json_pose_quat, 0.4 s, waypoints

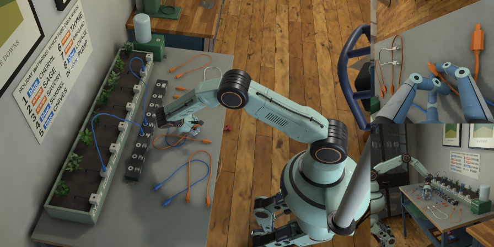R 462 -217 845, -42 -54 -73, 43 59 -68, 24, tips 0 26 109, 15 9 147, -15 9 147. Base. Camera 342 780 2072, 11 -63 -77, -98 -17 1
{"arm": {"position": [0.462, -0.217, 0.845], "rotation": [0.125, -0.290, -0.884, 0.344], "gripper": 0.024, "thumb": [0.000, 0.026, 0.109], "index": [0.015, 0.009, 0.147], "middle": [-0.015, 0.009, 0.147]}, "base": [0.000, 0.000, 0.000]}

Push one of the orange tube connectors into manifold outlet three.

{"arm": {"position": [0.462, -0.217, 0.839], "thumb": [0.000, 0.026, 0.108], "index": [0.015, 0.008, 0.146], "middle": [-0.015, 0.009, 0.146]}}
